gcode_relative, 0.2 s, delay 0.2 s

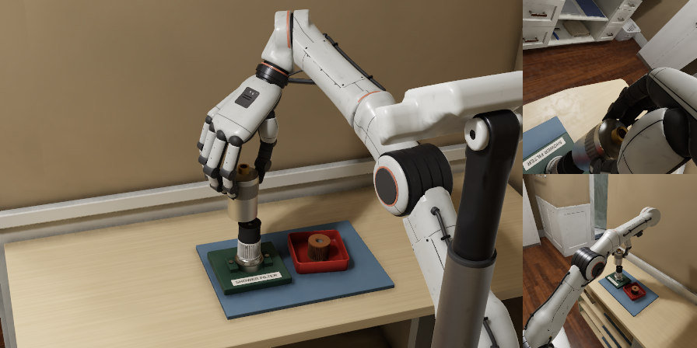R 620 274 230, 0 2 -100, -55 84 1, 49, tips 22 33 176, 29 104 178, 5 102 178, -18 97 173, -39 100 155. Base. Camera -756 547 1095, 84 -19 -52, -20 -98 3

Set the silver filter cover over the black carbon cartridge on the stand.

G91 G1 X0.5 Y0.0 Z-0.1 A0.0 B0.0 C0.0 S33.8
